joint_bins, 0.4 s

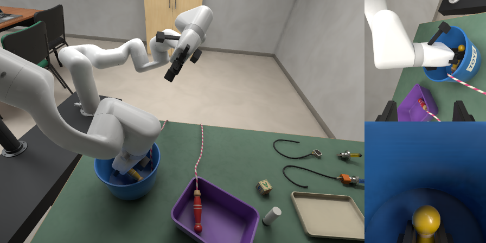R joints 61 24 -34 108 31 73 -152, 431 -31 58, -38 12 -92, 27 96 2, 20. L joints 122 -96 -58 97 -38 88 -110, 533 198 314, -21 -86 -47, -40 51 -76, 56. Camera 660 -352 604, -11 73 -67, 98 20 7

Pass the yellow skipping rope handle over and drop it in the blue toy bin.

128 128 128 128 128 128 129 115 128 128 128 128 128 128 128 161
